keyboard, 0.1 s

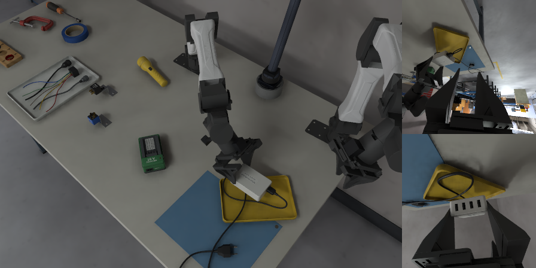R 86 844 503, 53 71 -47, 65 2 76, 66. L 319 710 403, -51 85 -11, 17 -3 -99, 36. Camera 1713, -2 79 61, 100 3 0

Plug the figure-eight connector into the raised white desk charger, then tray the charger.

R> d2 f3 s7 x10 L> d8 r1 s9 q2
